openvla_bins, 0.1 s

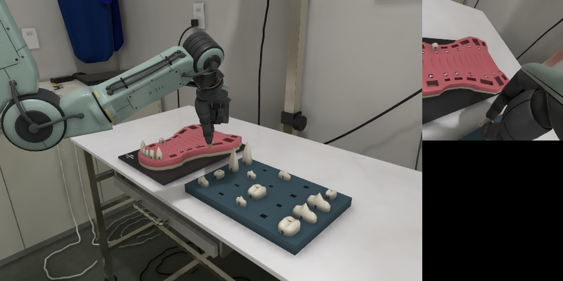R -4 -14 866, 3 93 37, 20 -37 91, 0, tips 19 44 149, 22 70 150, 8 53 78, -14 51 69. Camera 1209, -3 -93 -38

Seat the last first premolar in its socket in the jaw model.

119 124 138 127 107 120 0 128 128 128 128 128 128 128 128 128 128 128 128
